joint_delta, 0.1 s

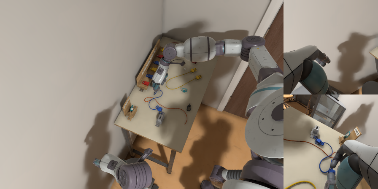R joints 53 64 -45 93 100 -62 -65, 627 -380 817, 1 0 -100, 24 97 0, 6, tips 25 40 133, 27 77 135, 8 54 93. L joints 64 56 -26 140 54 -105 54, 551 241 1130, 0 0 -100, -100 0 0, 119, tips 21 14 152, 30 -130 154, 6 -130 154. Torso joints 494. Base. Camera 314 372 2130, 26 -43 -87, -90 -44 -5

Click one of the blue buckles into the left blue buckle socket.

R492504500509496513508500t500500500i500500499m500500500 L500500500501500500500500 B500500500
